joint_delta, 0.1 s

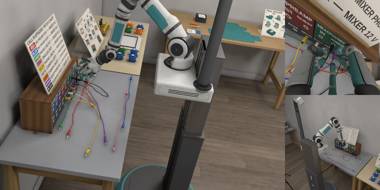R joints 22 46 122 -25 -35 115, 609 -157 174, 71 -3 -71, -25 -94 -22, 39, tips 0 -27 146, 26 -8 146, 16 22 147, -16 23 146, -26 -9 146. Torso joints 908. Camera 221 1493 1169, 0 -84 -55, -99 -8 13

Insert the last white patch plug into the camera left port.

R496466530591510478500t500500500i500500500m500500499r499501500l500500500
